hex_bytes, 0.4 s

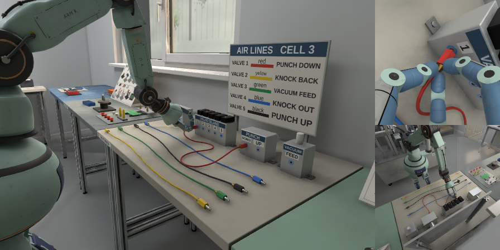R 7 301 1027, 64 62 45, 74 -36 -57, 6, tips 0 -7 146, 14 8 146, -8 5 147. Base. Camera 349, 0 28 96, 100 0 0

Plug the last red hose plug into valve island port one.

83583C82F800800800FFF800800800800800800800800800800800800
